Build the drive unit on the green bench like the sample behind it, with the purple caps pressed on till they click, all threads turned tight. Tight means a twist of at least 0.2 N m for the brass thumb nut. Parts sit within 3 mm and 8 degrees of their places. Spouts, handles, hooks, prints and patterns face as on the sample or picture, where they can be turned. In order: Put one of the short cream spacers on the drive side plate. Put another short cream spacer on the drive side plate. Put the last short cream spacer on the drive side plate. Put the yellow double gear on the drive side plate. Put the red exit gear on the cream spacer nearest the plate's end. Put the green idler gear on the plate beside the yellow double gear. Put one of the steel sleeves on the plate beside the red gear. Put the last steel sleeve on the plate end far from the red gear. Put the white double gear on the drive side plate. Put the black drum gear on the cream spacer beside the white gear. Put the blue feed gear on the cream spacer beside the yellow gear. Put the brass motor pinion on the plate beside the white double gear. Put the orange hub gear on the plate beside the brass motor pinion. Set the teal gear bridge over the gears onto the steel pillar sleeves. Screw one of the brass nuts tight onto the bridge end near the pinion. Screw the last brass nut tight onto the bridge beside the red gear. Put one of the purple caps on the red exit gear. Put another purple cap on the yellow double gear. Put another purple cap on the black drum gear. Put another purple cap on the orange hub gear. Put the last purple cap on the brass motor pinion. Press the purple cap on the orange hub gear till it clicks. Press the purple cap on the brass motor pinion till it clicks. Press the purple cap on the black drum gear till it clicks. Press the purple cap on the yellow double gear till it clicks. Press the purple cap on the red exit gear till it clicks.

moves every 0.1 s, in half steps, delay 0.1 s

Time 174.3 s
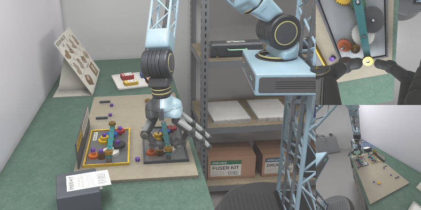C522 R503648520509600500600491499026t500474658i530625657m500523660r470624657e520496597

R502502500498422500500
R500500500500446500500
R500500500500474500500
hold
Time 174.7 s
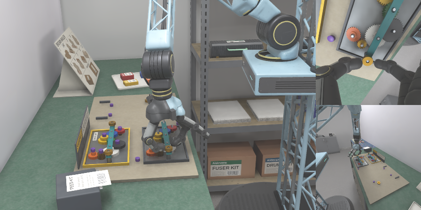C522 R503648520508600504587491549026t500474658i530625657m500523660r470624657e514502601

hold
hold
R500500500500504500500t500503500m500497500
R500500500500508500500t500505500m500495500
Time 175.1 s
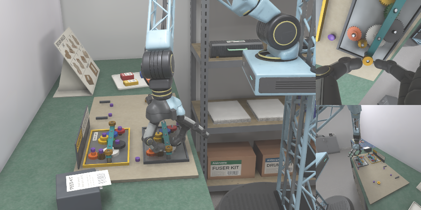C522 R503648520508600504587491549026t500475658i530625657m500523660r470624657e514502602

R500500500500512500500m500495500
R502500500500516500500t500504500m500495500
R502500500502532500500t500498500m500495500
R502500500502550500500t500500499i500499501m500498499
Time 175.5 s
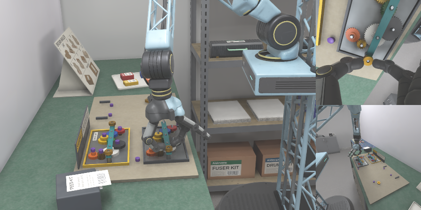C522 R503648520508600503592491539018t500478658i530625657m500519661r470624657e515501601

R502502500500574500500t500502498i500496504m500497497r500495505
R500500502500594500500i500493506r500493506
R500500502500604500500t500504499i500493506m500496498r500493506
R502500500500606500500i500494505r500493506
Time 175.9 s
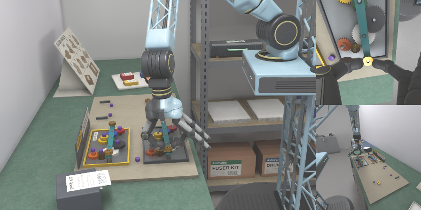C522 R503649520509600499598491482018t500477658i530620661m500518660r470619662e519496597

R500500500500606500500t500503499i500494504r500492505
R502500500500606500500i500497503r500494504
R502500500500604500500i500497502
R502500500500604500500i500495503r500494503
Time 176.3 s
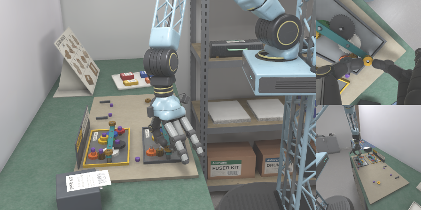C522 R503648520505600492556491418018t500477658i530614666m500518660r470611667e529490590

R502500500502604500500
R502500500502604500500
R500500500500606500500i500495503r500499501
R500500500500606500500
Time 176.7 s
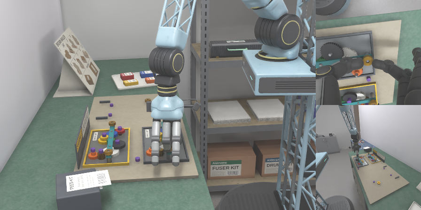C522 R503648520498600491483491402018t500477658i530609669m500518660r470605670e540484580

R500500500502604500500
R502500500502604500500
R502500500502604502500
R500500500502604502500
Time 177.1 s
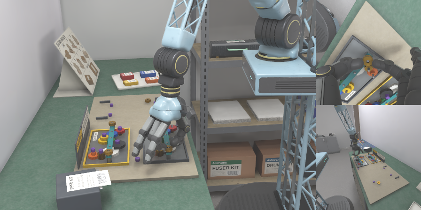C522 R503648520493600495419492443018t500477658i530605671m500518660r470606671e551483568

R500500500502606502500
R500500500500606502500
R500500500500604502500
R500500500500604500500
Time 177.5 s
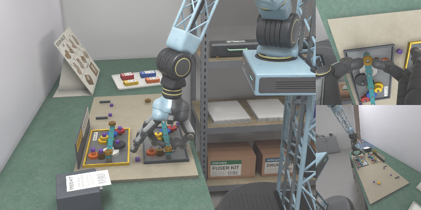C522 R503648520491600501402491517018t500477658i530605671m500518660r470606671e563484555

R500502500502604500500
R500500500502604500500
R500502500502606502500e545532443
R500502500500606502500
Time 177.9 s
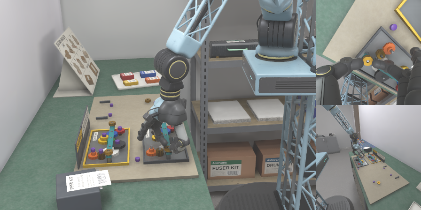C522 R503648520495600507441492581018t500477658i530605671m500518660r470606671e572489544

R500500500500604502500
R500502500502604500500
R500502500502604500500
R500502500500590500500
